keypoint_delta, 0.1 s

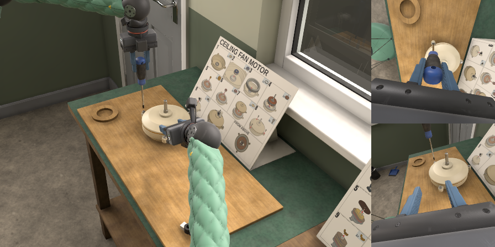R -44 773 1032, -43 41 80, 88 0 48, 52. L -152 693 1253, 0 100 0, 94 0 35, 32. Base. Camera 936, 0 60 80, 100 0 0

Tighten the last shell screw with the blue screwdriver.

L501500500491501496508501502 B500500500
